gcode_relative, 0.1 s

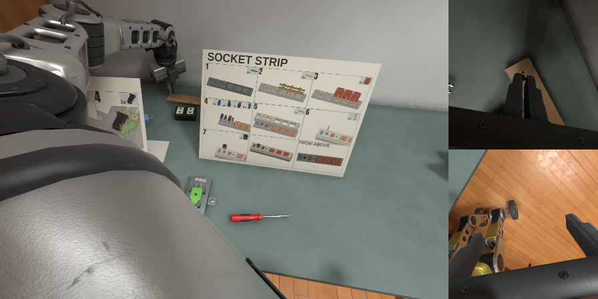R 270 -354 1140, 0 0 -100, 0 -100 0, 110. L 403 649 847, 2 12 -99, 99 -13 0, 5. Base. Head 46 53. Camera 92 53 1331, 42 43 -80, 72 -70 0

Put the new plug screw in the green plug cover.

T2 G91 G1 X0.0 Y-0.1 Z4.5 A0.0 B0.0 C0.0 S0.3
